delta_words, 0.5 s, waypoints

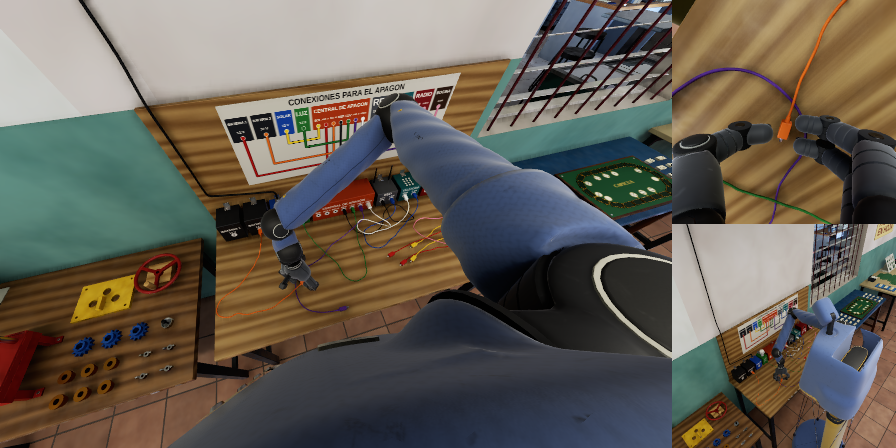R -137 849 329, 1 100 2, -86 0 51, 24, tips 0 -25 159, 15 22 160, -15 23 160. Base. Head -20 54. Camera 884, 0 81 58, 100 0 0

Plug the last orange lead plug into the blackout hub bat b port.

R left 4 down 32 away 4 cw 6 open 1t500500500i500500500m500500500 B500500500
